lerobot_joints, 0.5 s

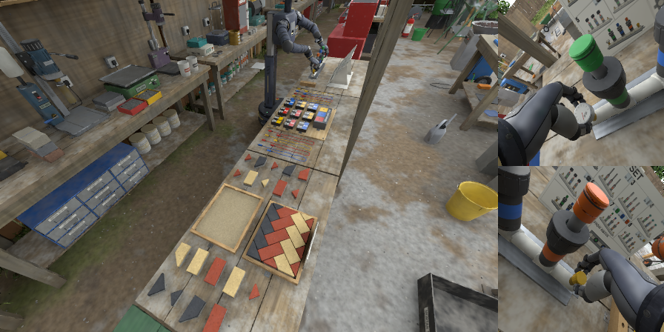R joints 72 60 -104 129 26 -62 80, 439 -190 73, -1 0 -100, 99 16 -1, 19, tips 13 30 124, 24 64 125, 5 65 125, -10 40 58, -21 40 53. L joints 43 56 -69 131 23 -81 74, 438 191 90, 0 1 -100, -100 -2 0, 37, tips 16 -20 124, 24 -73 125, 6 -71 125, -10 -41 62, -21 -40 56. Torso joints 728. Base. Camera 875 -2417 959, -35 60 -72, 89 45 -5
{"right_j1.pos": 71.6, "right_j2.pos": 59.8, "right_j3.pos": -103.9, "right_j4.pos": 128.7, "right_j5.pos": 25.6, "right_j6.pos": -61.6, "right_j7.pos": 79.5, "right_grip.pos": 19, "right_thumb_x.pos": 12.9, "right_thumb_y.pos": 30.5, "right_thumb_z.pos": 123.7, "right_index_x.pos": 24.4, "right_index_y.pos": 63.8, "right_index_z.pos": 125.2, "right_middle_x.pos": 5.5, "right_middle_y.pos": 64.5, "right_middle_z.pos": 124.9, "right_ring_x.pos": -9.6, "right_ring_y.pos": 40.5, "right_ring_z.pos": 58.0, "right_little_x.pos": -21.1, "right_little_y.pos": 39.7, "right_little_z.pos": 52.7, "left_j1.pos": 42.6, "left_j2.pos": 55.9, "left_j3.pos": -68.6, "left_j4.pos": 131.4, "left_j5.pos": 23.0, "left_j6.pos": -80.6, "left_j7.pos": 73.5, "left_grip.pos": 39, "left_thumb_x.pos": 16.4, "left_thumb_y.pos": -19.6, "left_thumb_z.pos": 124.3, "left_index_x.pos": 23.6, "left_index_y.pos": -72.5, "left_index_z.pos": 125.3, "left_middle_x.pos": 5.5, "left_middle_y.pos": -71.3, "left_middle_z.pos": 125.0, "left_ring_x.pos": -9.9, "left_ring_y.pos": -40.6, "left_ring_z.pos": 61.8, "left_little_x.pos": -20.9, "left_little_y.pos": -39.8, "left_little_z.pos": 55.5, "t1.pos": 728.3, "forward.pos": 0.0, "left.pos": 0.0, "turn_left.pos": 0.0}

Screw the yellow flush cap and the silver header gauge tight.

{"right_j1.pos": 66.4, "right_j2.pos": 46.7, "right_j3.pos": -97.6, "right_j4.pos": 126.7, "right_j5.pos": 28.3, "right_j6.pos": -96.2, "right_j7.pos": 114.4, "right_grip.pos": 3, "right_thumb_x.pos": 18.8, "right_thumb_y.pos": 55.2, "right_thumb_z.pos": 114.8, "right_index_x.pos": 22.0, "right_index_y.pos": 49.5, "right_index_z.pos": 120.5, "right_middle_x.pos": 5.7, "right_middle_y.pos": 51.6, "right_middle_z.pos": 120.0, "right_ring_x.pos": -10.5, "right_ring_y.pos": 42.0, "right_ring_z.pos": 55.9, "right_little_x.pos": -21.0, "right_little_y.pos": 40.5, "right_little_z.pos": 51.4, "left_j1.pos": 49.5, "left_j2.pos": 65.8, "left_j3.pos": -72.9, "left_j4.pos": 125.2, "left_j5.pos": 49.6, "left_j6.pos": -48.8, "left_j7.pos": 26.6, "left_grip.pos": 22, "left_thumb_x.pos": 15.6, "left_thumb_y.pos": -51.2, "left_thumb_z.pos": 114.5, "left_index_x.pos": 21.9, "left_index_y.pos": -54.2, "left_index_z.pos": 120.3, "left_middle_x.pos": 5.4, "left_middle_y.pos": -56.2, "left_middle_z.pos": 119.9, "left_ring_x.pos": -9.9, "left_ring_y.pos": -41.4, "left_ring_z.pos": 57.5, "left_little_x.pos": -21.2, "left_little_y.pos": -40.6, "left_little_z.pos": 52.4, "t1.pos": 728.6, "forward.pos": 0.0, "left.pos": 0.0, "turn_left.pos": 0.0}
